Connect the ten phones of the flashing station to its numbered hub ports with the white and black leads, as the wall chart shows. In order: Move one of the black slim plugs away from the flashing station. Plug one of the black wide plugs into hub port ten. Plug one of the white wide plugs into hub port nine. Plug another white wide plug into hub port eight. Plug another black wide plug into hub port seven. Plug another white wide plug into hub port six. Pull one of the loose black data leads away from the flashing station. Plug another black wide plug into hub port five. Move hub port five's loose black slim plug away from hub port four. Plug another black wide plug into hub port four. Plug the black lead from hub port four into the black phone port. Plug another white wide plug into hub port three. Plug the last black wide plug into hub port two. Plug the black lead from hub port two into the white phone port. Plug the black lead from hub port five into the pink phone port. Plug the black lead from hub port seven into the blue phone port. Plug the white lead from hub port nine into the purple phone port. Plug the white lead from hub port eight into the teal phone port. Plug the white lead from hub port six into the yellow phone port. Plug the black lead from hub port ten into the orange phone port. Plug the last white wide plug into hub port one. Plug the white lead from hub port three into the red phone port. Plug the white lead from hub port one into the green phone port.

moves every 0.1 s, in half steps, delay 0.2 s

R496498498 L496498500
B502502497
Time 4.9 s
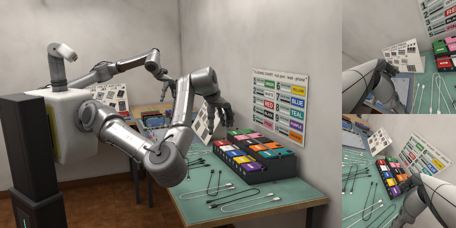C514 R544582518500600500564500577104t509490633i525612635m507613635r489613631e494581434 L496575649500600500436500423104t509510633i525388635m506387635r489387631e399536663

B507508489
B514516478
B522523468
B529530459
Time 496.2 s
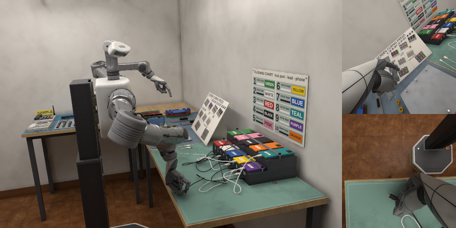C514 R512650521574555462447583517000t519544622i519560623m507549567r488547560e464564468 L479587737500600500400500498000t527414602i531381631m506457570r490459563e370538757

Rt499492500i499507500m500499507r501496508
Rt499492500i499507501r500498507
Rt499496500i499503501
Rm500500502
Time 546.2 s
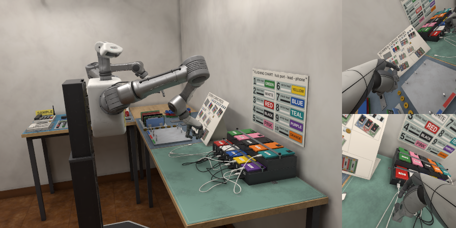C514 R527632632491598516599511487006t517535622i519567624m507547580r489543571e527529560 L467588745500600500400500499000t527414602i531381631m506457570r490459563e358540765

R449500510503406495500
R447504512505406497500e489476490
R446528515506422499500e504502516
R447556521506446499500e523548529
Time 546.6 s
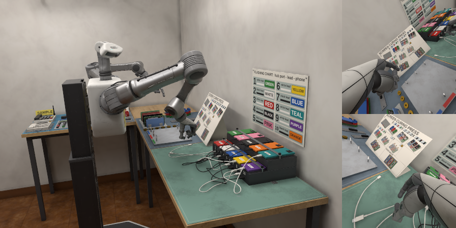C514 R516633635488599507583506555006t517535622i519567624m507547580r489543571e524524555 L467588745500600500400500499000t527414602i531381631m506457570r490459563e358540765

R455566519504472501500e529570528
R472550513502490501500e521562520
R487528505
R494510499
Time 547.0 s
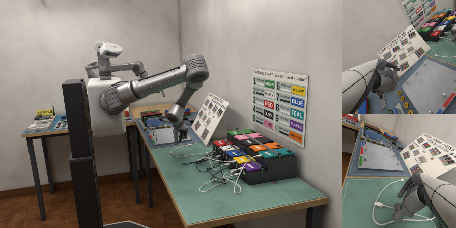C514 R504642639487599503544503590006t517535622i519567624m507547580r489543571e527530560 L467588745500600500400500499000t527414602i531381631m506457570r490459563e358540765

hold
hold
hold
hold
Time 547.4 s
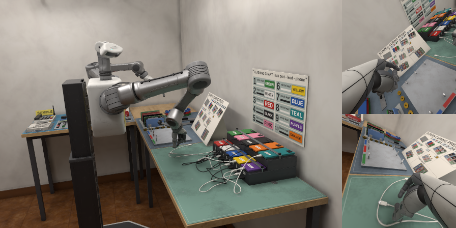C514 R502646640487599504543502590006t517535622i519567624m507547580r489543571e529535561 L467588745500600500400500499000t527414602i531381631m506457570r490459563e358540765

R498500499
R492512500494494501500
R486526503489486505500
R485540506487484505500
R484548504489488505500
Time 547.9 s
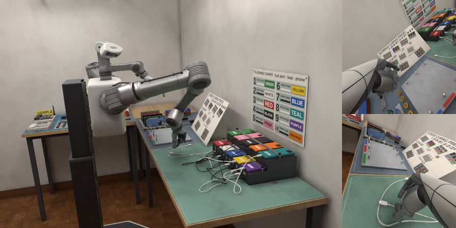C514 R502647640486599503543503590006t517535622i519567624m507547580r489543571e529535563 L467588745500600500400500499000t527414602i531381631m506457570r490459563e358540765

R490538500495492503500
R495520497
R497508497
R497502497
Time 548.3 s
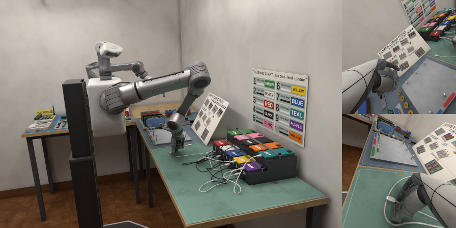C514 R499656641483598493533513594006t517535622i519567624m507547580r489543571e530537574 L467588745500600500400500499000t527414602i531381631m506457570r490459563e358540765

hold
Ri499500501
Rt500501500
Rt501504500i500497501
